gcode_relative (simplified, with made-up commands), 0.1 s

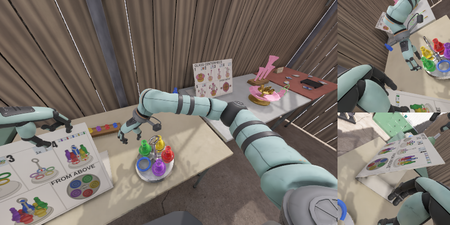R 451 19 164, -1 1 -100, 4 100 1, 36, tips 12 15 105, 20 63 106, 5 63 105. L 406 185 312, 0 1 -100, -70 72 1, 22, tips 13 -15 104, 13 -63 105, 6 -36 63. Base. Head -18 35. Camera 156 -27 572, 69 -26 -68, -31 -95 5

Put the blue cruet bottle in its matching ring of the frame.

T1 G91 G1 X0.5 Y8.6 Z3.4 A0.0 B0.0 C0.0 S38.4
T2 G91 G1 X0.1 Y0.7 Z-0.1 A0.0 B0.0 C0.0 S22.4
